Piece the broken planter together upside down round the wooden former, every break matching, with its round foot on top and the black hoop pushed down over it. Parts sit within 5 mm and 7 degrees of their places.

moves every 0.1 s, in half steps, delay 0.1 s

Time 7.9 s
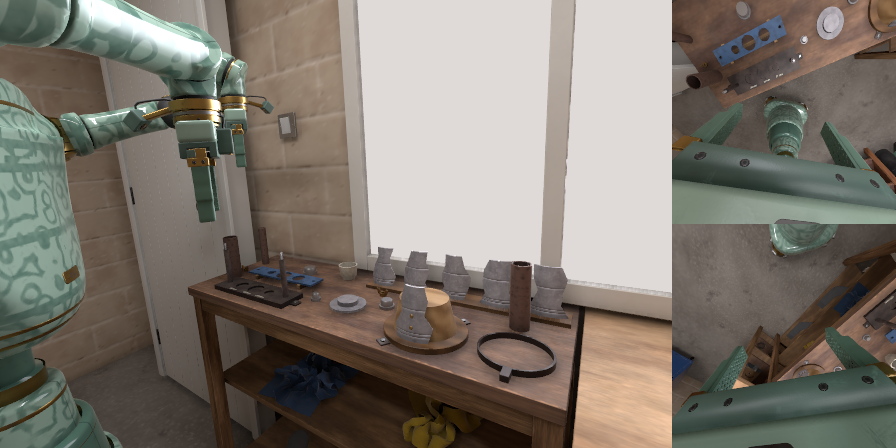C510 R454517374500600500470500596110e431463305 L443499463500600499530499405110e387457505

hold
R498500500 B501499501
B502497503
B504494507
L498498498 B507491510
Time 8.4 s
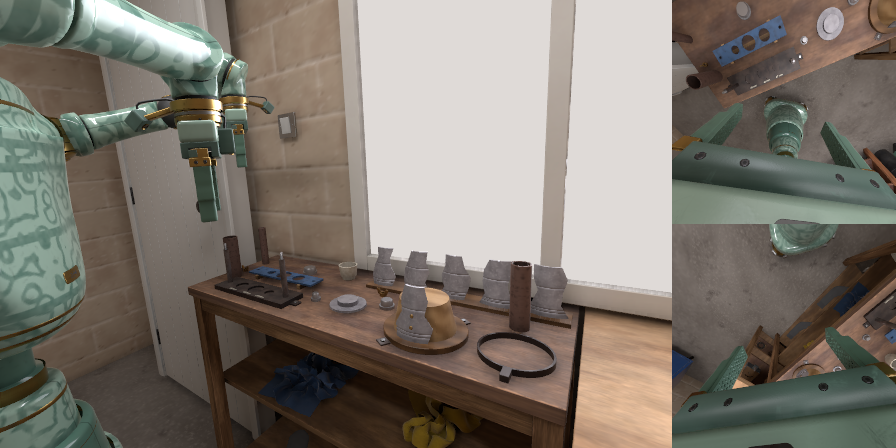C510 R455517374500600500470500595110e432463305 L444499463500600499531499405110e387457505

B509488513
B511485517
L500500500 B514483520
B516481523
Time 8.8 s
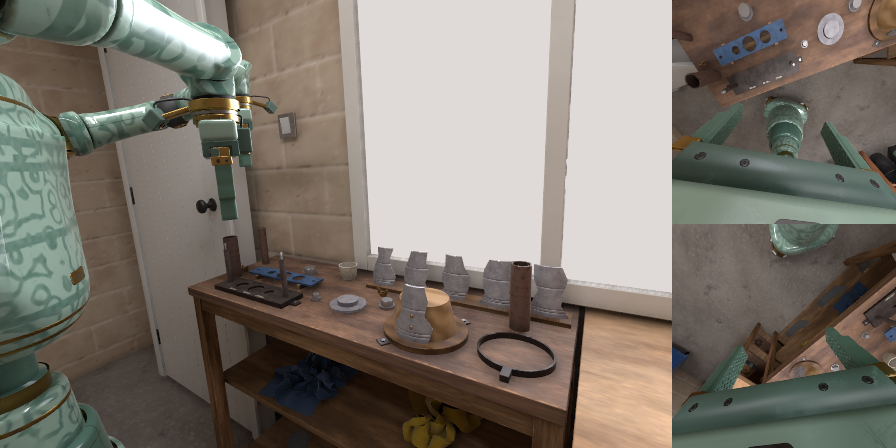C510 R461517375500600500466500594110e440463305 L446499463500600499534499406110e388457503

B517478526
B518476528
B520474530
B522472532
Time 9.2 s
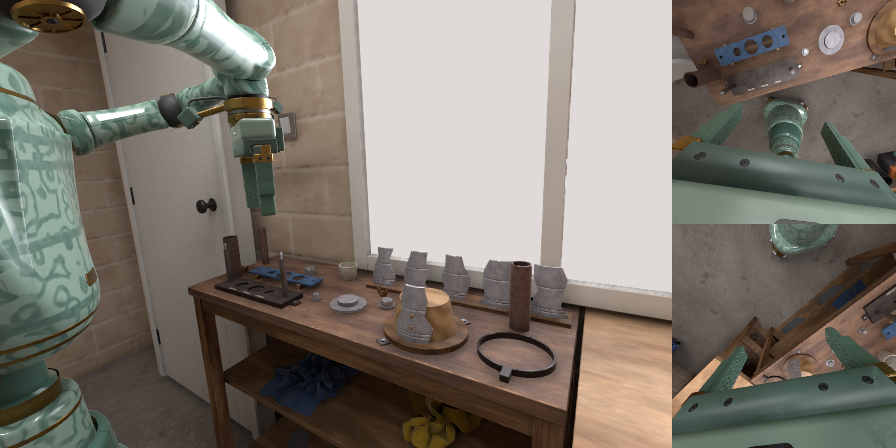C510 R473517379500600500458500591110e457463307 L451499465500600499542499409110e389457501

B524470534
B525469536
B526468537
R500498500 B526468537
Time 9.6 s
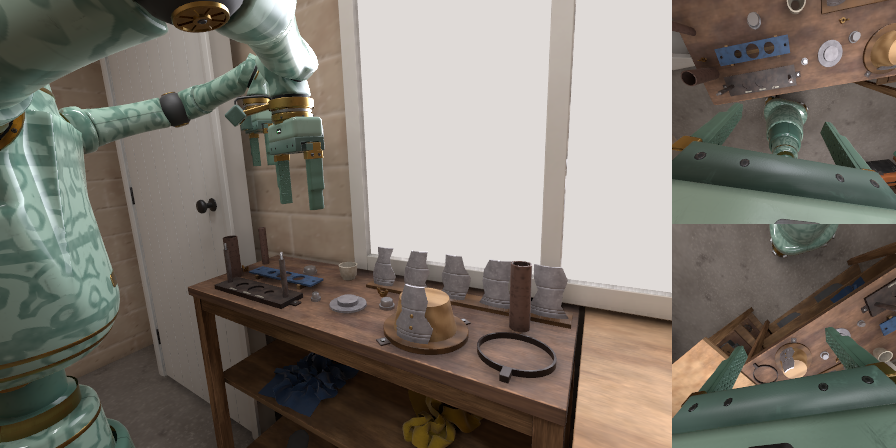C510 R487517384500600500450500586110e480463312 L456499468500600499551499414110e392457497

B526467538
B526467539
B528466540
B527466539
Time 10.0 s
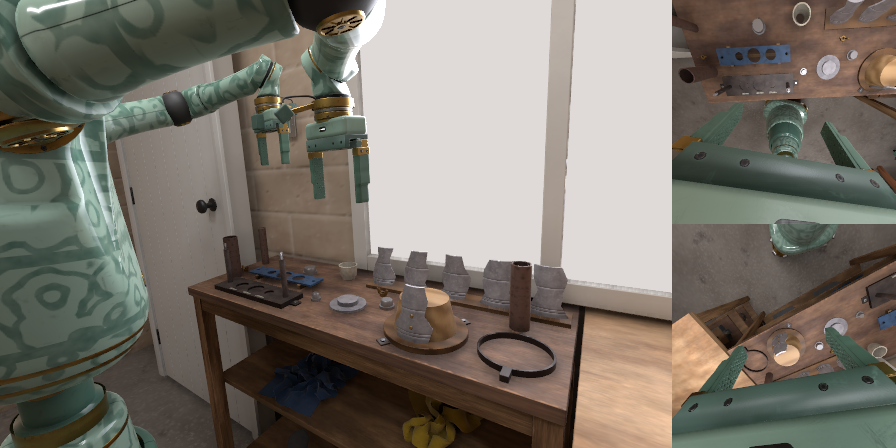C510 R505517394500600500439500579110e504463319 L463499472500600499562499421110e395457493

B527466539
B527467539
B525469537
B524469536
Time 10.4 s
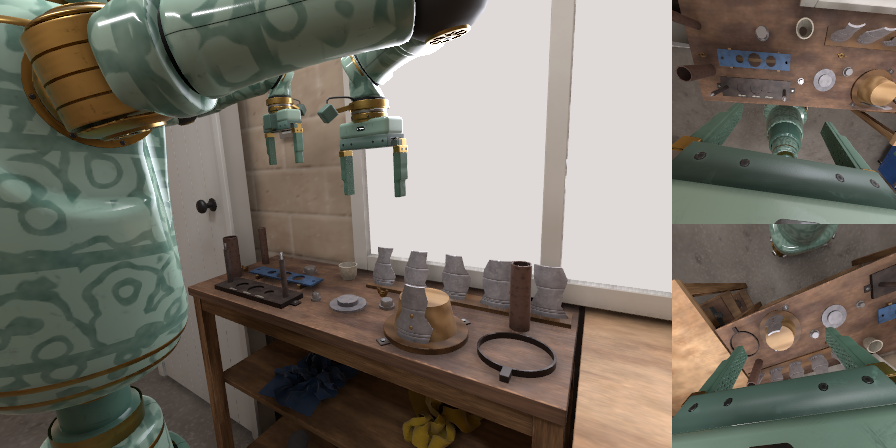C510 R520517404500600500430500571110e528463330 L469499477500600499571499429110e399457489

B523471534
B522472532
B521474530
B519476528
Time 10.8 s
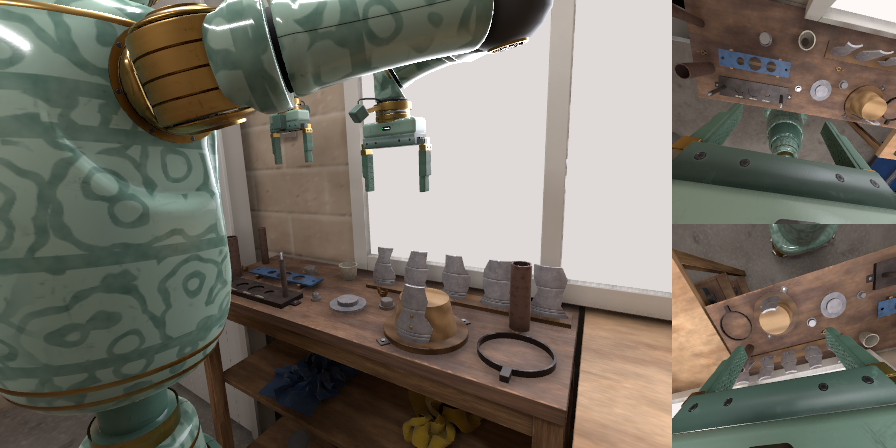C510 R530517413500600500423500564110e548463342 L473499481500600499577499436110e402457487

B518478526
B515480523
B513483519
B511485517
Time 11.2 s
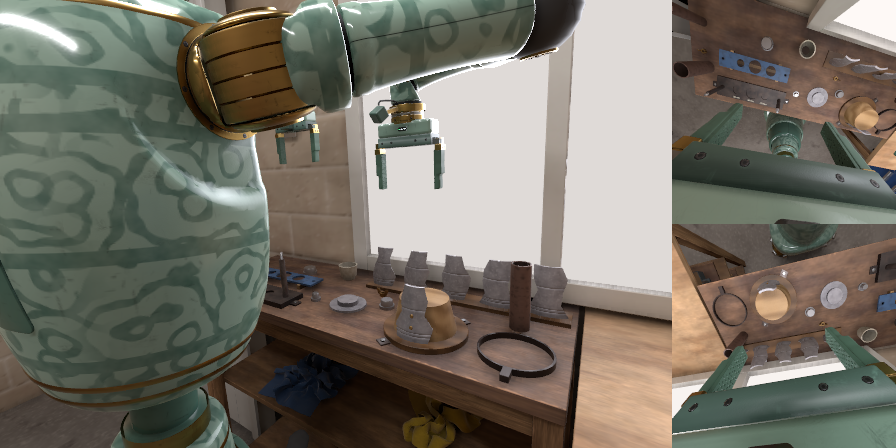C510 R540517423500600500418500557110e562463353 L477499486500600499582499443110e405457485

B509488514
B507491510
B505494506
B502497503
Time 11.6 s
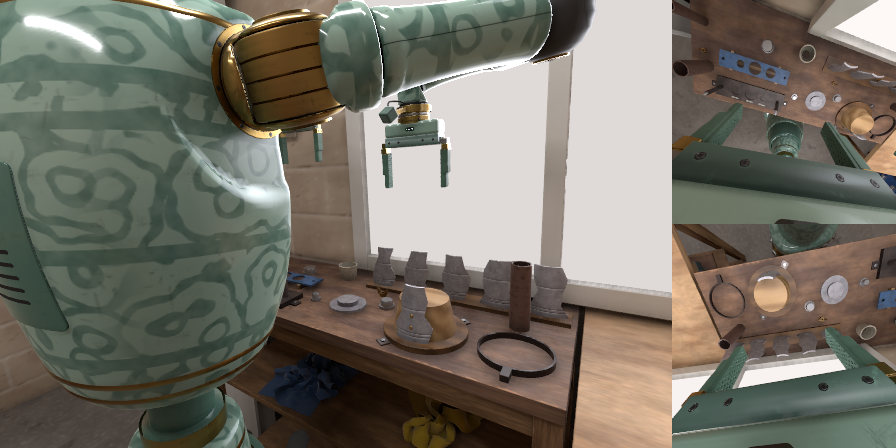C510 R543517427500600500416500554110e569463359 L478499488500600499584499446110e407457484

hold
hold
hold
hold
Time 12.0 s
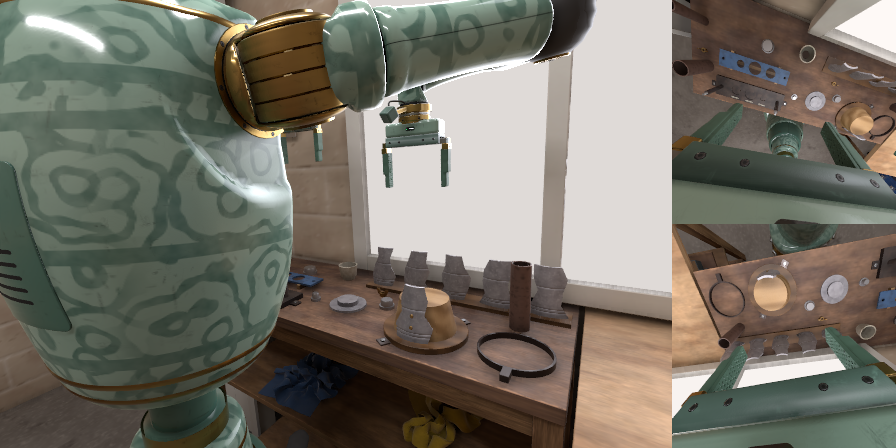C510 R543516427500600500416500554110e570463359 L478499488500600499584499446110e407457484

hold
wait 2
R500504500 L500504500
R500518500e503516503 L500518500e499498499
R500534500e506532503 L500534500e497504500
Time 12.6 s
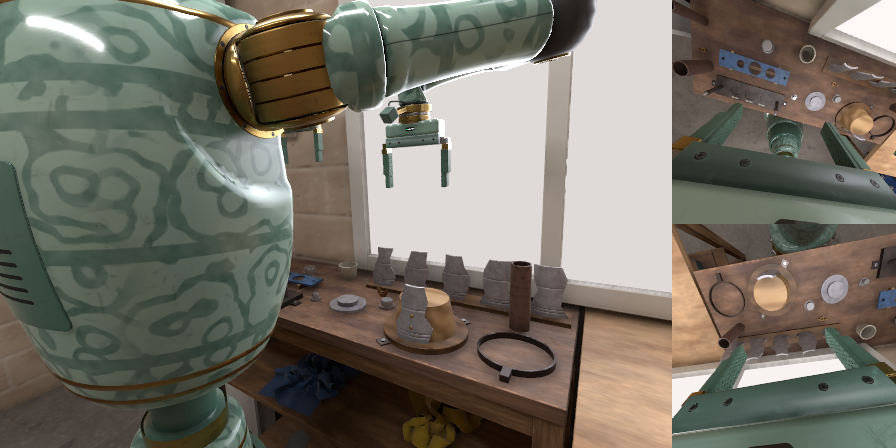C510 R543517427500600500416500554110e570463359 L478499488500600499584499446110e407457484

R500546500e507544505 L500546503e498520504
R501552501500500500500e508548506 L500554503e498528507
R500552500e508548506 L499554499499500501500e498530507
R499546499e508546506 L499546499e501530507
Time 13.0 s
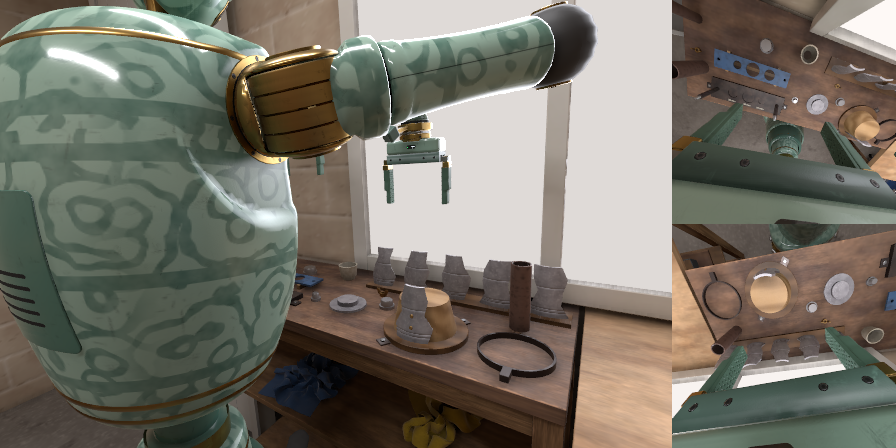C510 R544527427500600499416500554110e572472360 L478510488500600499584500446110e407461485

R499542499e510544505 L499542499e498530507
R499540499e508544503 L499540499e497532508
R499538499e508542503 L499536499e498528507
R499528499e508538503 L499526499501500499500e496520504
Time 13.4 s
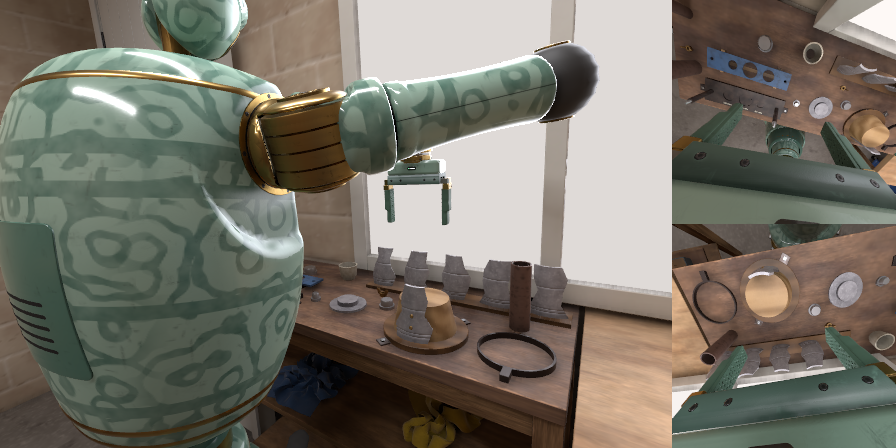C510 R544537427500600499416500554110e574482361 L478520488500600499584500446110e407468487

Re504524502 L497510497e497508500
R499500499 L497500497e496498498
hold
hold
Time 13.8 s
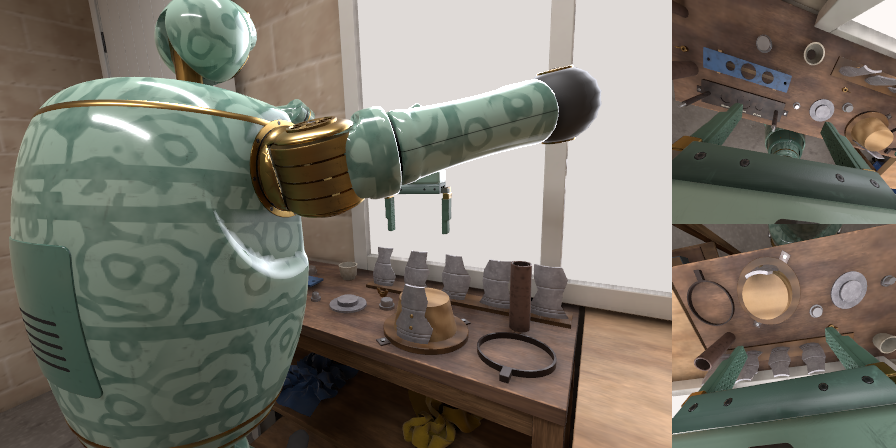C510 R544541427500600500416500554110e575487361 L478524488500600499584499446110e406470487

hold
R508502506500504500460
R514502512499508499460
R521504516499520499460
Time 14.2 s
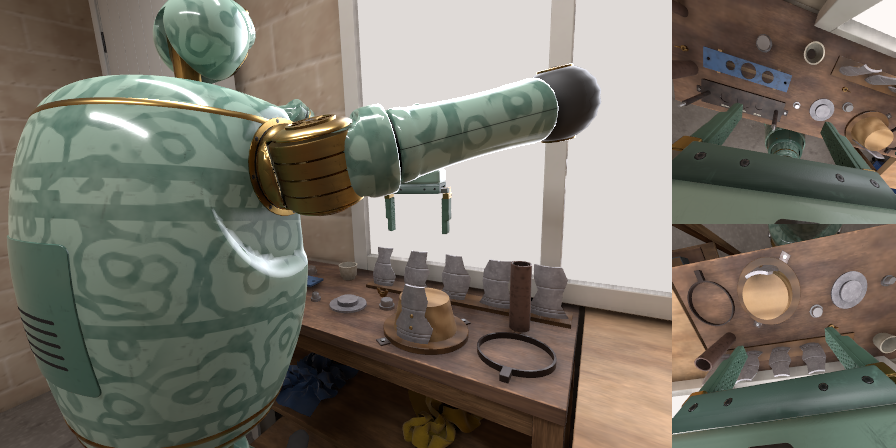C510 R544541428500600500416500555096e575487361 L478524488500600499584499446110e406470487

R526508519497534497462
R530512524496546496500
R532514525495554494500
R533516524495558494500
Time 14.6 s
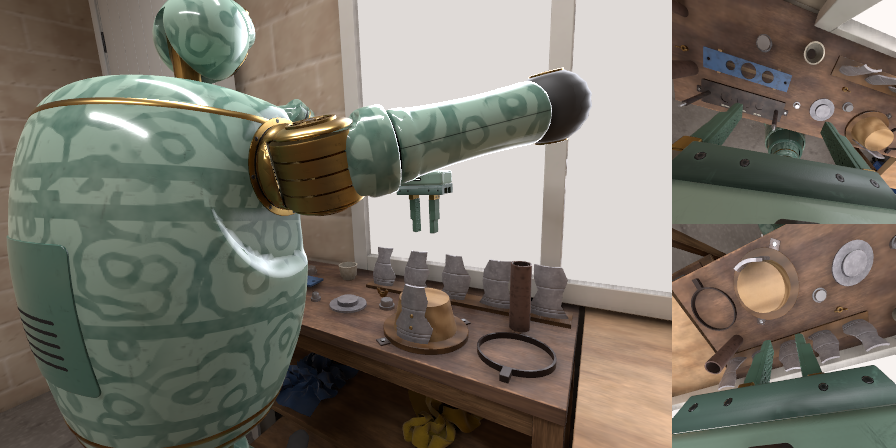C510 R550543432502600497432504573031e574488365 L478524488500600499584500446110e406470487

R533516524494558497500
R533514524494558497500
R532514525493558495500
R530516524493558498500
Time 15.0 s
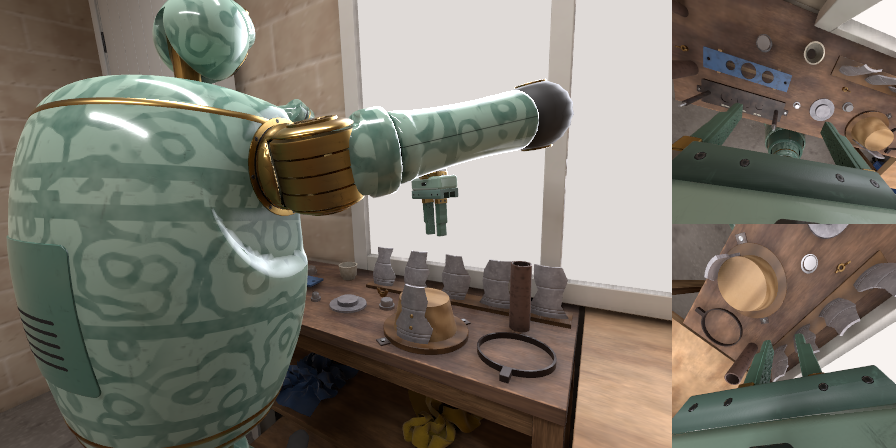C510 R557546438502600491471509595031e573490372 L478524488500600499584500446110e406470487

R530516524493558498500
R530516524494558500500
R529516525493558501500
R529516525493558501500
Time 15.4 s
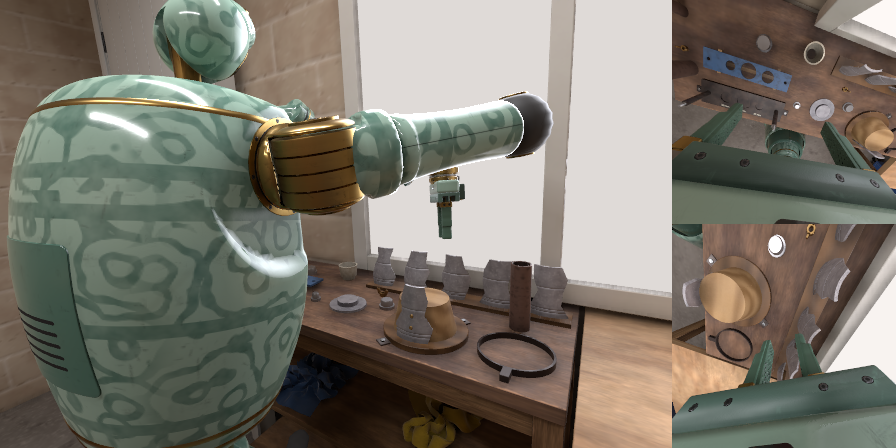C510 R564550444497599485516515598031e571493379 L478524488500600499584500446110e406470487

R527518524493556501500
R525522521496548501500
R518526516499536501500
R511526509499522501500
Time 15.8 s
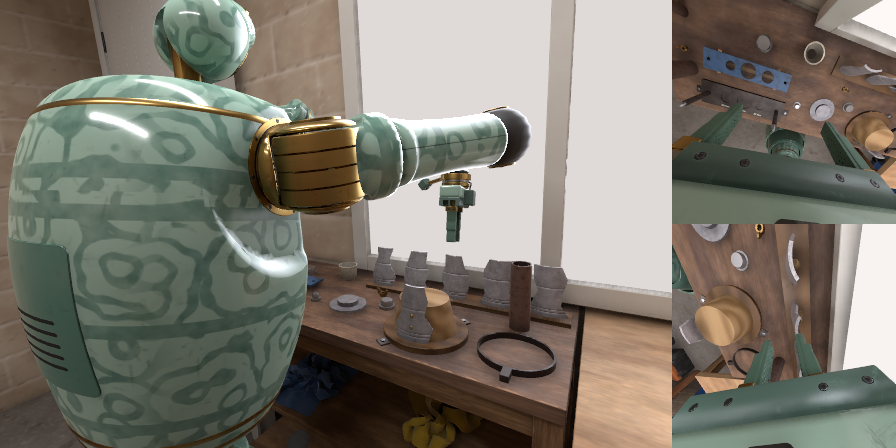C510 R569553449490598483551520584031e568496386 L478524488500600499584500446110e406470487

R504522504500510500500
R501512501500504500500
hold
hold
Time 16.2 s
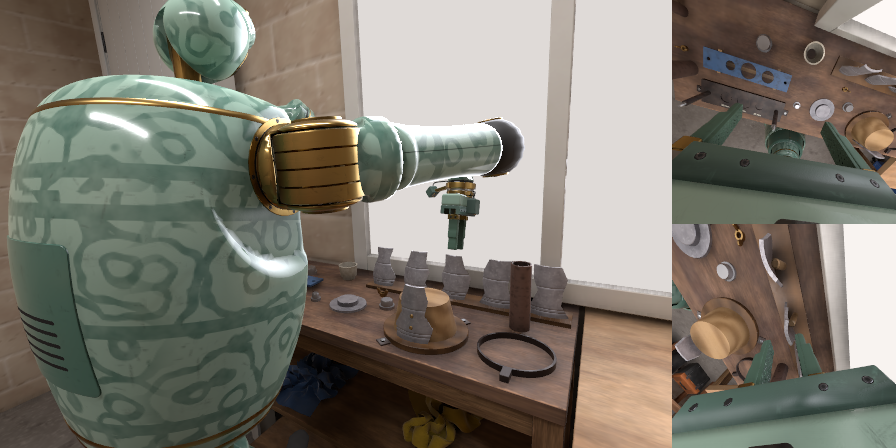C510 R572559451486598483562522575031e567500388 L478524488500600499584500446110e406470487

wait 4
R499498499
hold
R499498499
hold
hold
R497504500
R497512500
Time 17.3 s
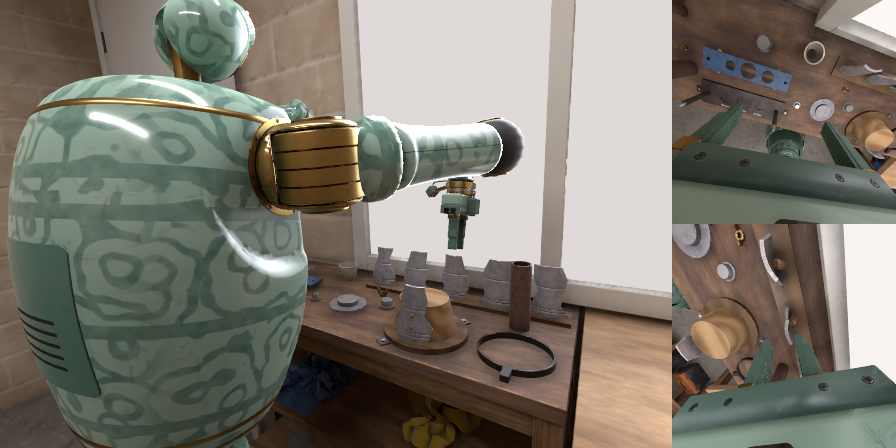C510 R572558451486598483562522575031e567499388 L478524488500600499584500446110e406470487

R497524500
R496532498500500497500
R494536497
R496532496
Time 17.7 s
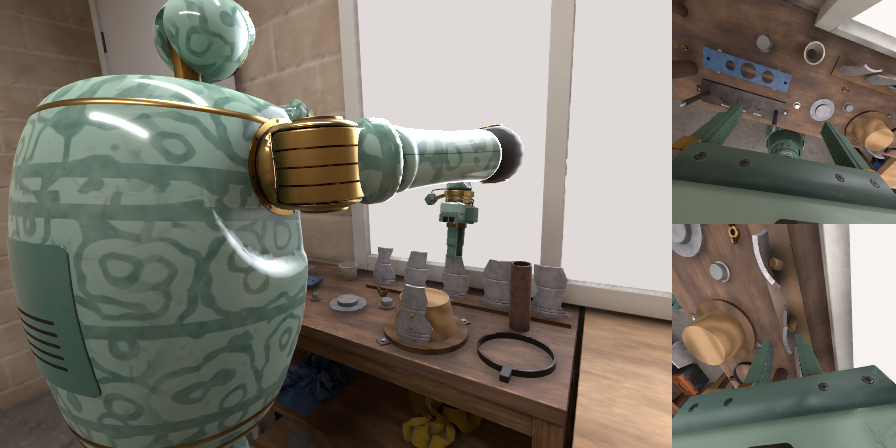C510 R571564451487598483563521575031e567502388 L478524488500600499584500446110e406470487

R499524496
R500514497
R499508499
hold
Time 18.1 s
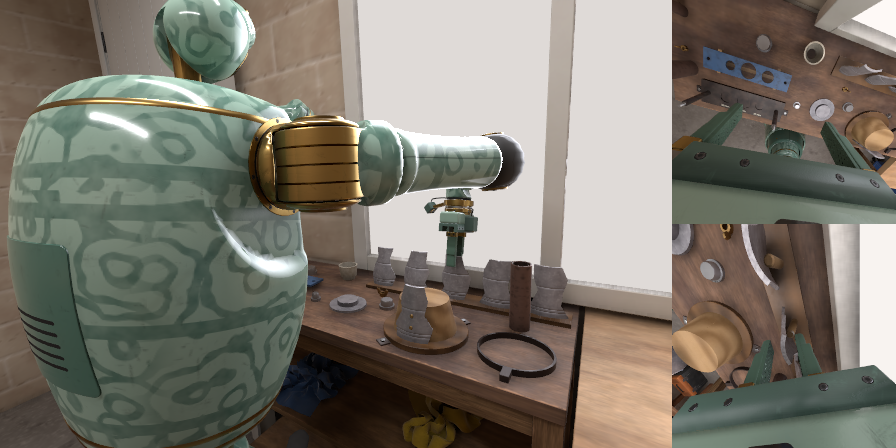C510 R571569450487598483563521575031e567505388 L478524488500600499584500446110e406470487

hold
hold
R499498499500500500468
hold
hold
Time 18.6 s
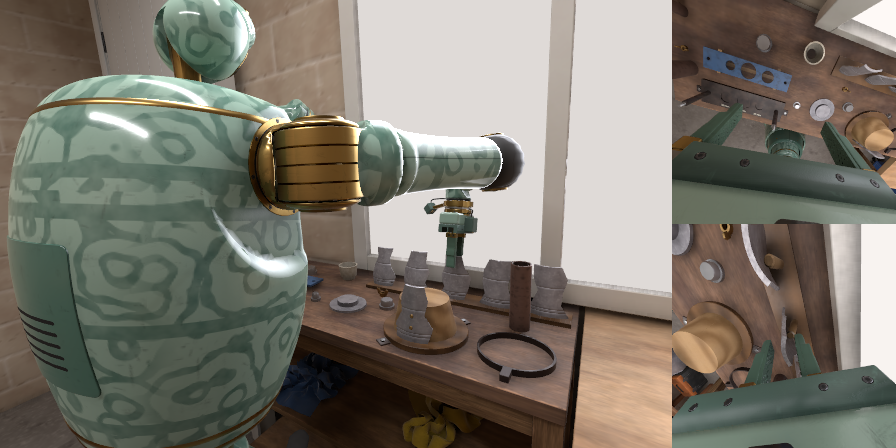C510 R570570450487598483563521575014e567506388 L478524488500600499584500446110e406470487

hold
hold
R500498500
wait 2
R497492497
R493484493
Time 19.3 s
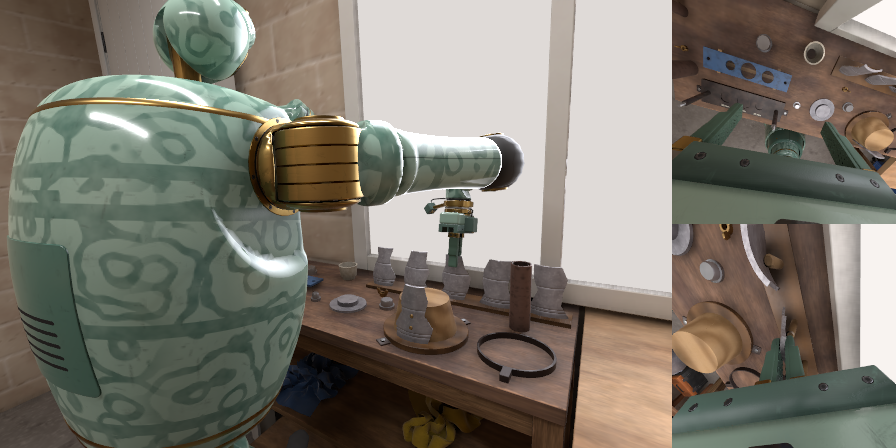C510 R570569450487598483563521575006e567506388 L478524488500600499584500446110e406470487

R488474481500494500500
R480466467500484500500
R478464450500474500500e523484451
R479468433500466500500
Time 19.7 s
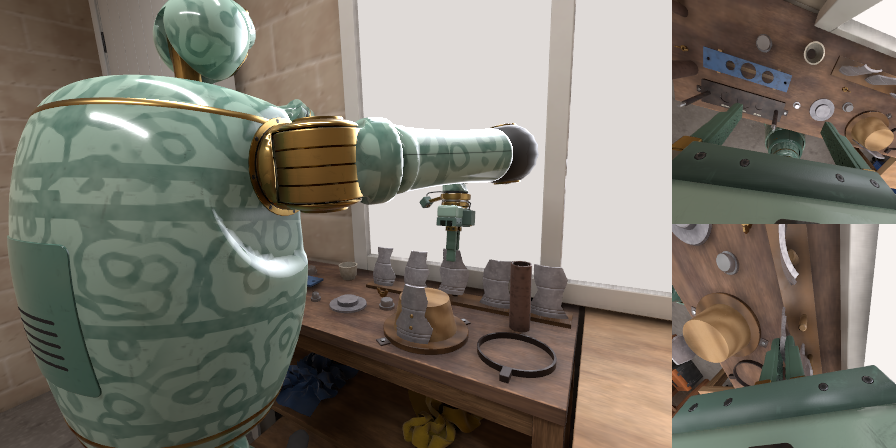C510 R567564445489598483556520580006e569502383 L478524488500600499584499446110e406470487

R490470425500460500500
R506472418499458501500
R518476416499458501500
R522480415499458501500
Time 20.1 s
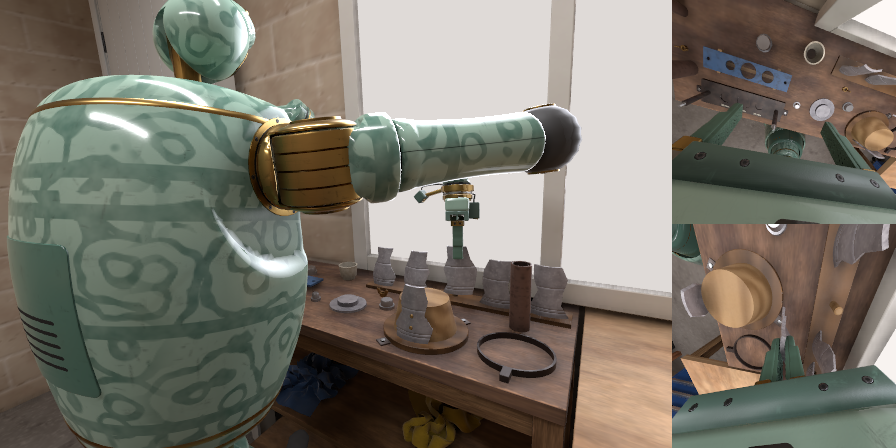C510 R567558428495598481530520593006e575498368 L478524488500600499584499446110e406470487

R513486411499458501500
R499494411497458500500
R481502411497460500500
R459510421499462501500
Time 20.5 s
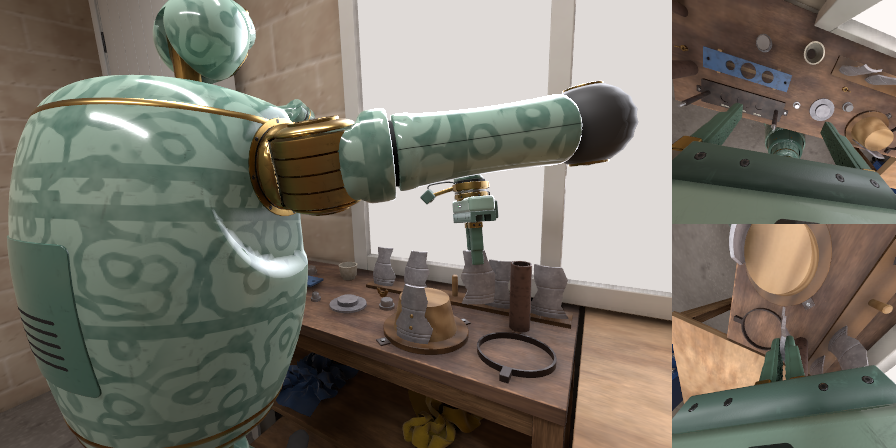C510 R569556412501598480503520598006e577495350 L478524488500600499584499446110e406470487

R440518432500464500500
R428524449500470500500
R431528466499476501500
R443530485499482501500
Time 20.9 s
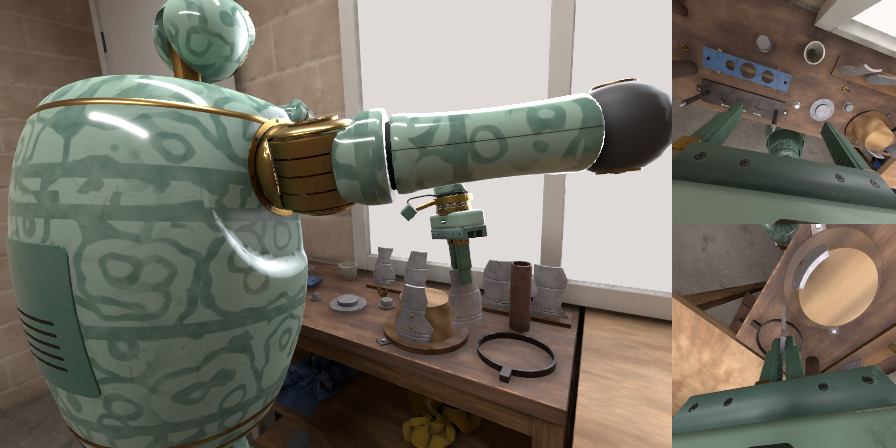C510 R556561396507598481475520595006e576497338 L478524488500600499584499446110e406470487

R461528496499488501500
R479520501
R493510501
hold
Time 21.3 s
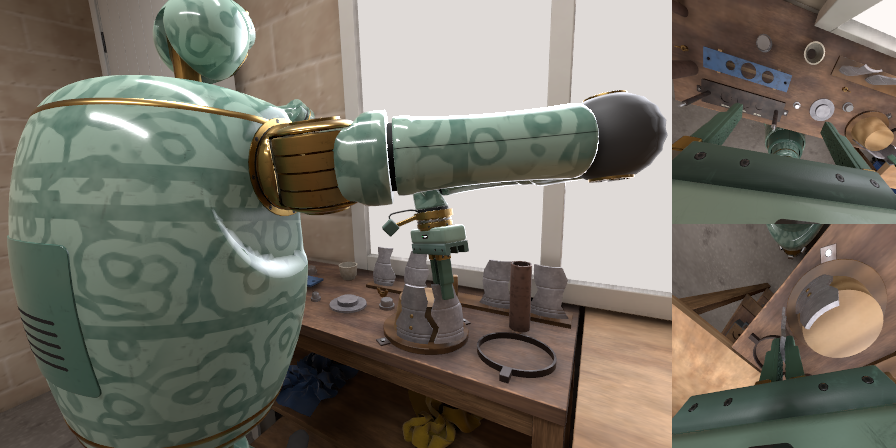C510 R549566395508598480468521593006e576499341 L478524488500600499584500446110e406470487

R500500500
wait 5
R499500501
R498504504500498500500
R498506510500496500500
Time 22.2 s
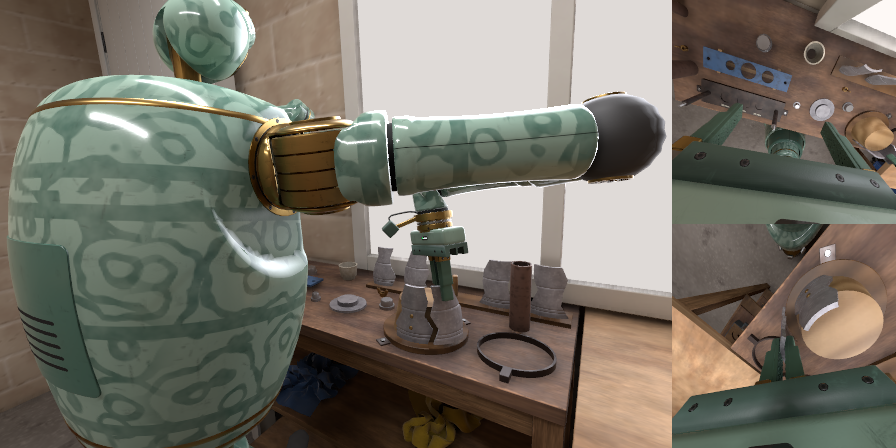C510 R548567395507598480468521592006e576499342 L478524488500600499584500446110e406470487

R498508513500496500500
R497508514
R495506515500498500500
R494502514
